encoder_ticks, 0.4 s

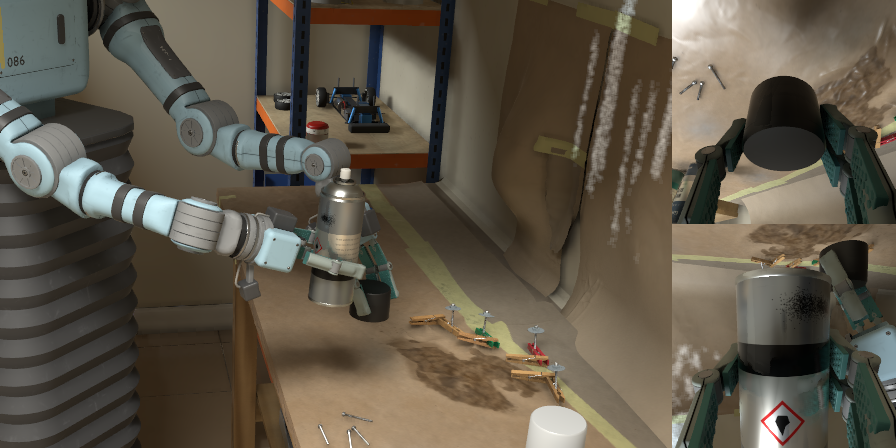R joints 50 -12 33 61 -49 -81, 621 77 260, 49 80 -35, -85 52 -1, 64. L joints 44 -1 51 -1 -69 3, 606 205 150, 44 0 -90, -3 100 -2, 61. Torso joints 489. Camera 1269 -1003 785, -49 80 -35, 84 54 5
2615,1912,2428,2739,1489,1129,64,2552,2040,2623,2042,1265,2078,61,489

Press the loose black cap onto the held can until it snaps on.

2611,1912,2438,2734,1485,1135,54,2722,2025,2521,2043,1201,2093,57,489
